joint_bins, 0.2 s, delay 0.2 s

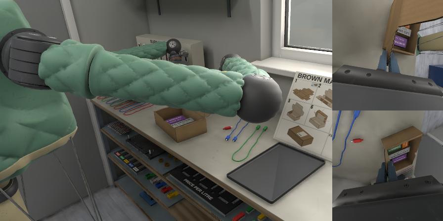R joints 68 49 -81 100 -80 64 -29, 766 -153 171, -7 53 -85, -95 23 23, 6. L joints 59 35 -61 80 96 -92 -60, 838 151 171, -30 -45 -84, -95 22 23, 7. Torso joints 779. Base. Camera -111 -1029 699, 53 75 -41, 77 -62 -13

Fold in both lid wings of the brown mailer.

133 131 120 146 90 119 209 18 125 139 126 152 112 152 191 20 128 128 128 128
